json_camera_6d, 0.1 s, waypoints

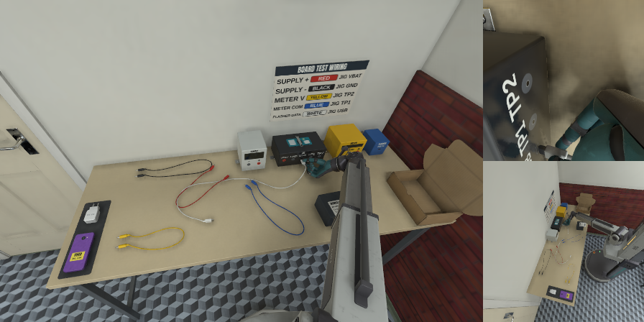R 310 6 1110, -89 -33 31, -2 71 70, 0, tips 16 39 123, 16 60 122, 6 35 84, -8 30 76, -18 32 68. Base. Head 0 46. Camera 849, 0 -69 -72
{"arm": {"position": [0.310, 0.006, 1.110], "rotation": [0.452, -0.618, 0.643, -0.024, 0.712, 0.702], "gripper": 0.000, "thumb": [0.016, 0.039, 0.123], "index": [0.016, 0.060, 0.122], "middle": [0.006, 0.035, 0.084], "ring": [-0.008, 0.030, 0.076], "little": [-0.018, 0.032, 0.068]}, "base": [0.000, 0.000, 0.000], "head": [0.000, 0.804]}

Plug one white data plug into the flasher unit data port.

{"arm": {"position": [0.310, 0.005, 1.112], "rotation": [0.452, -0.621, 0.641, -0.025, 0.709, 0.704], "gripper": 0.000, "thumb": [0.015, 0.041, 0.122], "index": [0.016, 0.058, 0.122], "middle": [0.006, 0.035, 0.084], "ring": [-0.008, 0.030, 0.075], "little": [-0.017, 0.032, 0.069]}, "base": [0.000, -0.001, 0.000], "head": [-0.002, 0.804]}
